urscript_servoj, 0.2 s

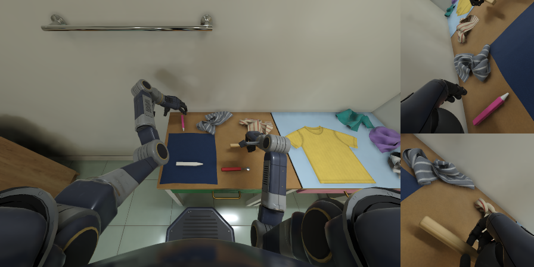R joints 21 3 -10 109 8 -75 -11, 458 -247 839, 0 0 -100, 100 1 0, 6, tips 18 32 107, 18 60 109, 7 45 63, -10 43 56, -22 42 51. L joints -8 54 31 49 14 -89 -99, 648 146 883, 25 4 -97, -14 99 0, 96, tips 15 12 123, 21 -106 124, 4 -106 125, -13 -107 122, -28 -104 102. Torso joints 597. Base. Head 0 54. Camera 106 0 1447, 58 0 -82, 0 -100 0
servoj([0.3687, 0.0551, -0.1768, 1.8987, 0.1335, -1.3159, -0.1911]) # right
rq_move(239) # right
set_thumb([0.018, 0.032, 0.107]) # right
set_index([0.018, 0.060, 0.109]) # right
set_middle([0.007, 0.045, 0.063]) # right
set_ring([-0.010, 0.043, 0.056]) # right
set_little([-0.022, 0.042, 0.051]) # right
servoj([-0.1376, 0.9436, 0.5374, 0.8593, 0.2416, -1.5519, -1.7362]) # left
rq_move(0) # left
set_thumb([0.015, 0.012, 0.123]) # left
set_index([0.021, -0.106, 0.124]) # left
set_middle([0.004, -0.106, 0.125]) # left
set_ring([-0.013, -0.107, 0.122]) # left
set_little([-0.028, -0.104, 0.102]) # left
set_torso([0.597])
set_base([0.000, 0.000, 0.0000])
set_head([0.0016, 0.9508])

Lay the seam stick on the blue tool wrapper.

servoj([0.3058, -0.0042, -0.2279, 1.9545, 0.0566, -1.3067, -0.0866]) # right
rq_move(255) # right
set_thumb([0.018, 0.036, 0.104]) # right
set_index([0.019, 0.053, 0.105]) # right
set_ring([-0.010, 0.043, 0.055]) # right
set_little([-0.021, 0.041, 0.052]) # right
set_base([0.000, 0.000, 0.0002])
set_head([-0.0008, 0.9508])
